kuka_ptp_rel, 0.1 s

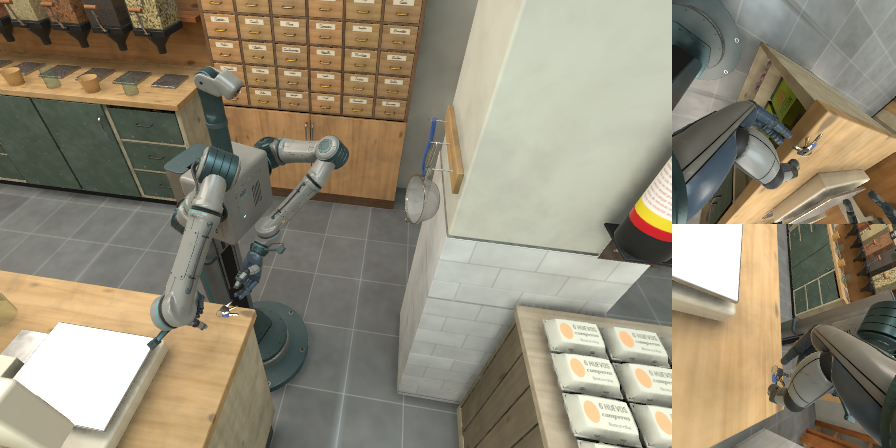R joints 149 -4 -63 122 51 -102 152, 220 -411 1005, 22 26 -94, -90 42 -10, 17, tips 15 22 122, 15 72 123, 6 37 87, -8 32 78, -18 32 70. L joints 112 1 57 131 -5 27 97, 210 -236 921, -9 -100 0, 1 0 100, 32, tips 15 -24 121, 24 -71 123, 6 -71 123, -9 -31 77, -18 -32 68. Torso joints 792. Camera 784 -766 1897, -29 67 -68, 91 42 2

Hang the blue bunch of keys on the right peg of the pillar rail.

R: PTP_REL {A1 0.03, A2 -0.07, A3 0.01, A4 0.05, A5 0.01, A6 -0.01, A7 0.03}
R: GRIP(17.4)
L: PTP_REL {A1 -1.13, A2 0.50, A3 -0.48, A4 -0.72, A5 -0.40, A6 -1.37, A7 -0.78}
L: GRIP(31.4)
L: SET_index({index_x -1.1, index_y 1.1, index_z 0.2})
L: SET_little({little_x 0.0, little_y 0.2, little_z 1.1})
